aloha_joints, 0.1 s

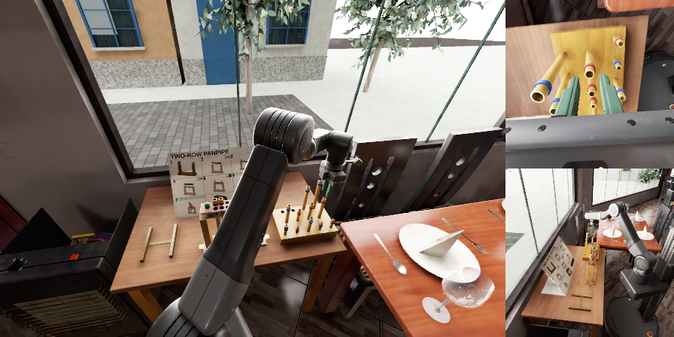R joints 65 55 52 0 74 -134, 278 -621 205, 0 0 -100, -94 35 0, 25. Torso joints 428. Base. Camera -94 -48 766, 70 -41 -59, -51 -86 0
[1.133, 0.953, 0.901, 0.000, 1.289, -2.344, 0.23, 0.428, 0.000, 0.000, 0.000]

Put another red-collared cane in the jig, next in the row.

[1.132, 0.958, 0.908, 0.000, 1.277, -2.343, 0.23, 0.428, 0.000, 0.000, 0.000]
